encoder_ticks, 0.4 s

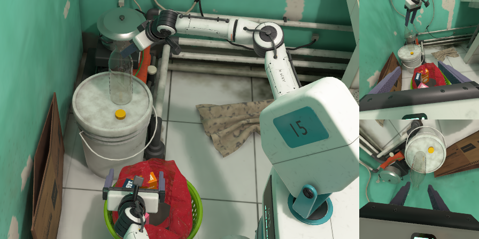R joints -35 113 20 69 93 -51 35, 541 -699 684, 45 -37 -82, 63 78 -1, 60. L joints 102 9 -115 83 -17 20 -65, 478 -209 666, 2 -86 -51, -100 -3 0, 128. Torso joints 15. Camera 409 646 1988, -3 -63 -78, -100 -5 7
1649,3328,2280,2833,3111,1466,2445,60,3212,2147,744,2995,1850,2279,1307,128,15

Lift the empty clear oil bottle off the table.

1528,3385,2316,2713,3150,1536,2463,60,3113,2136,749,3082,1836,1965,1309,128,15
